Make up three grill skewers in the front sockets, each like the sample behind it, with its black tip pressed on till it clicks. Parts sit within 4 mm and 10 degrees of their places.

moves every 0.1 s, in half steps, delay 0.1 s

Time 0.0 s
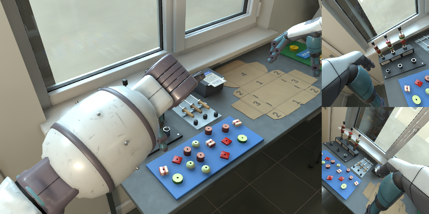C539 R606615447499600500428499570119t521486652i530630654m506630655e694643392 L487629388500600501572501430119t522514652i530370654m506370654e436594278

hold
B500499500
B501496500
B503492500
B504487501
B505483501
B507479501
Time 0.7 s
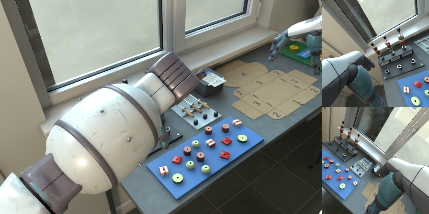C539 R607615449500600501428499570119t521486652i530630654m506630655e695643395 L488628391500600501572501430119t522514652i530370654m506370654e438594281

B508476501
B508473502
B509471502
B510468502
B511466501
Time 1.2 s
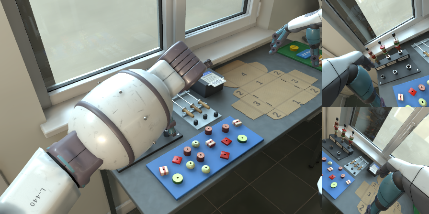C539 R614615464499600500428499569119t521486652i530630654m506630655e702643412 L494628405500600501572501431119t522514652i530370654m506370654e446594296

B511464502
B512463502
B512462502
B512462502
B512463502
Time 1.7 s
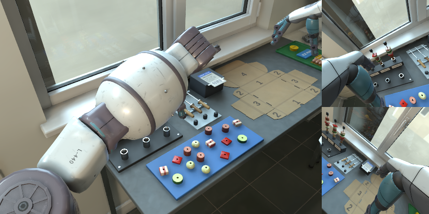C539 R621615481499600500427499569119t521486652i530630654m506630655e709643428 L502629421500600501573501431119t522514652i530370654m506370654e453594310

B511463502
B511464502
B511466502
B510468501
B509470501
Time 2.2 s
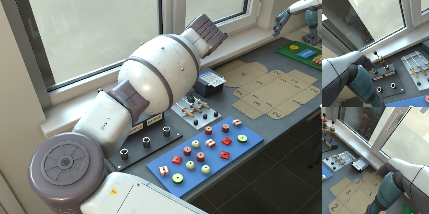C539 R629615502499600500427499568119t521486652i530630654m506630655e718643451 L511629441499600501573501432119t522514652i530370654m506370654e463594331

B509473502
B508476502
B506480501
B505484500
B504487500
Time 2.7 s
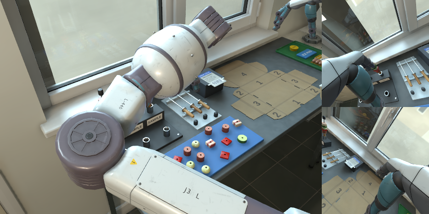C539 R634615514499600500427500568119t521486652i530630654m506630655e722643461 L515629452499600500573501432119t522514652i530370654m506370654e468594341

B503491501
B501495501
hold
hold
hold
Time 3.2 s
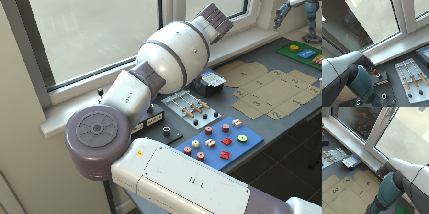C539 R635615518499600500426500568119t521486652i530630654m506630655e724643465 L517629456500600500574501432119t522514652i530370654m506370654e470594344

hold
hold
E502500
E519499
E546497
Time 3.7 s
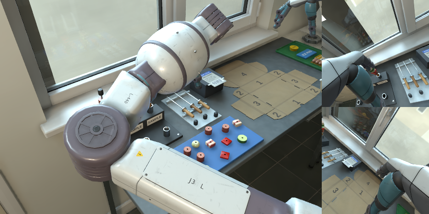C539 R635615517499600500426499568119t521486652i530630654m506630655e724643465 L517629456500600501574501432119t522514652i530370654m506370654e470594344

E572495
E582494
E568495
hold
hold
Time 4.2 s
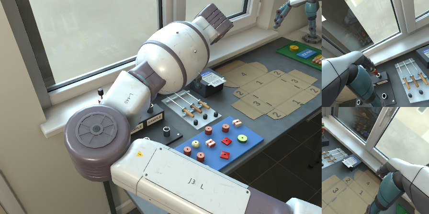C539 R635615517499600500426499568119t521486652i530630654m506630655e724643465 L517629456500600501574501432119t522514652i530370654m506370654e470594344

hold
hold
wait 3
Rm500499500
Ri498500500m500485501
Ri495500500m500447484
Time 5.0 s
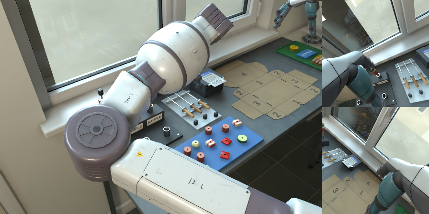C539 R635615517499600500426499568119t521486652i530630654m506629655e724643465 L517629455500600501574501432119t522514652i530370654m506370654e470594344

Ri493500499m502431455
Ri494500499m503449446
Rm502479462
hold
Rm500498492
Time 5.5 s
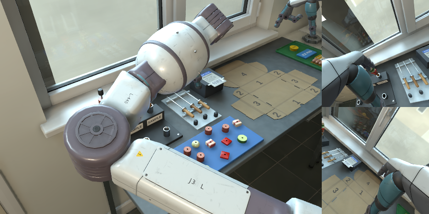C539 R635615517499600500426499568085t521486652i522629653m508555599e724643465 L517629455500600501574501432119t522514652i530370654m506370654e470594344

Rm500500495
hold
hold
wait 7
R500492500e499496502 L500492500e500518507
R501478498e496484502 L501478498e498532516
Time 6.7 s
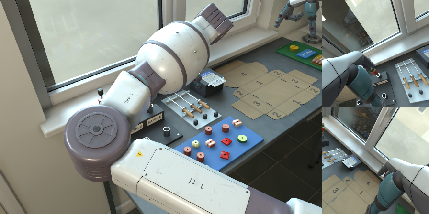C539 R635615517499600500426499568085t521486652i522629653m508554594e724643465 L517629455500600501574501432119t522514652i530370654m506370654e470594344

R501464498e497470500 L503464500e502530518
R501454498502500501500e500458500 L502452501502500501500e509518519
R501446498e500450503 L501448498e510514520
R500452500e499456502 L500454500e509504514
R499458502e500458500 L499458502e511494513
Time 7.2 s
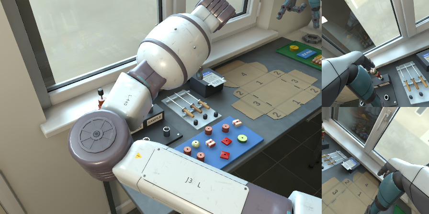C539 R636604517499600501426499568085t521486652i522629653m508554594e724634466 L517618455499600501574502432119t522514652i530370654m506370654e471600349

R499458502e500458500 L499458502e511490513
R500458500e500458500 L502458501e510490510
R500458500e501458498 L500458500e510488510
R500458500e501456498 L501458498e512488511
R500458500e500458500 L500460500e513490512
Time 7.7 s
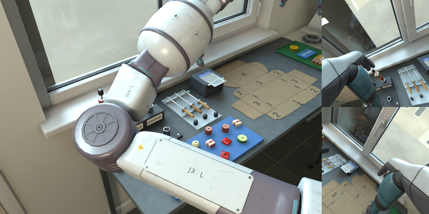C539 R635592517499600501426499568085t521486652i522629653m508554594e724622466 L517605455499600501574501432119t522514652i530370654m506370654e474598352

R500460500e500458500 L499460502e515494513
R499464502e500462500 L499466502e515500513
R499474502e498472499 L502478501e517510515
R497490500498500499500e496488499 L500494500498500499500e517524515
R499500502 Le512522511
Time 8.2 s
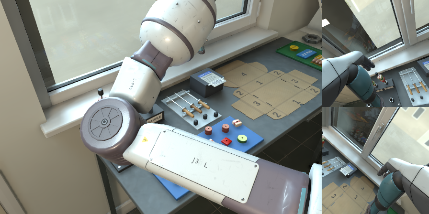C539 R635582517499600501426499568085t521486652i522629653m508554594e724612466 L517596455499600501574501432119t522514652i530370654m506370654e477598355

L499504502
R500500500
hold
hold
hold
